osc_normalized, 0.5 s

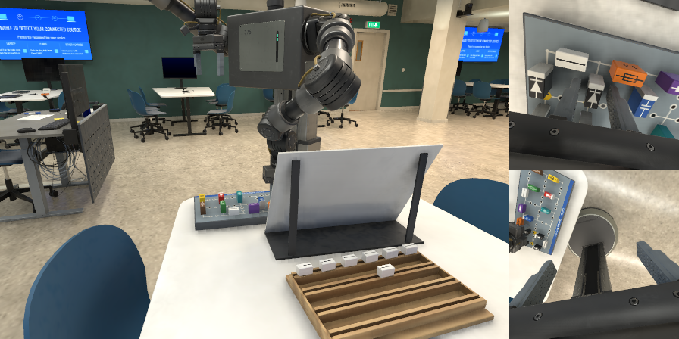R 301 -100 455, 0 0 -100, 0 -100 0, 110. L 298 229 47, 0 0 -100, 79 -61 0, 36. Base. Camera 1064 794 479, -71 -63 -32, -66 75 0

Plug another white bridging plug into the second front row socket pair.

[0.000, 0.000, 0.000, 0.000, 0.000, 0.000, -1.00, 0.128, 0.129, 0.505, -0.021, 0.020, -0.172, 0.34, 0.000, 0.000, 0.000]
